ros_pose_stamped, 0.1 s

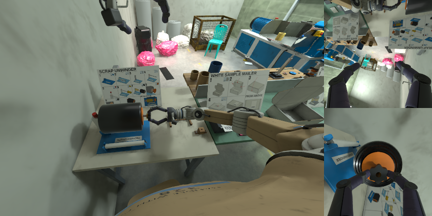R 471 -104 142, 26 97 3, 34 -12 93, 33, tips 0 -24 145, 0 26 146. L 434 -115 565, 55 -51 -67, 47 85 -25, 88, tips 0 53 146, 0 -52 146. Base. Head -21 47. Camera 92 -32 623, 63 -24 -74, -36 -93 0
right_pose: {position: {x: 0.4706, y: -0.1043, z: 0.1419}, orientation: {x: -0.214, y: -0.662, z: -0.717, w: 0.039}}
right_gripper: {position: 0.0329}
right_thumb: {thumb_x: 0.0000, thumb_y: -0.0238, thumb_z: 0.1451}
right_index: {index_x: 0.0000, index_y: 0.0256, index_z: 0.1459}
left_pose: {position: {x: 0.4339, y: -0.1148, z: 0.5650}, orientation: {x: 0.180, y: 0.895, z: -0.212, w: 0.348}}
left_gripper: {position: 0.0880}
left_thumb: {thumb_x: 0.0000, thumb_y: 0.0527, thumb_z: 0.1458}
left_index: {index_x: 0.0000, index_y: -0.0520, index_z: 0.1465}
base: {forward: 0.0000, left: 0.0000, turn_left: 0.000}
head: {pan: -0.365, tilt: 0.824}

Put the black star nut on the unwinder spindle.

right_pose: {position: {x: 0.4732, y: -0.0934, z: 0.1422}, orientation: {x: -0.214, y: -0.662, z: -0.717, w: 0.040}}
right_gripper: {position: 0.0181}
right_thumb: {thumb_x: 0.0000, thumb_y: 0.0019, thumb_z: 0.1344}
right_index: {index_x: 0.0000, index_y: -0.0135, index_z: 0.1271}
left_pose: {position: {x: 0.4343, y: -0.1144, z: 0.5649}, orientation: {x: 0.180, y: 0.895, z: -0.213, w: 0.348}}
left_gripper: {position: 0.0881}
left_thumb: {thumb_x: 0.0000, thumb_y: 0.0531, thumb_z: 0.1459}
base: {forward: 0.0000, left: -0.0001, turn_left: 0.000}
head: {pan: -0.363, tilt: 0.824}
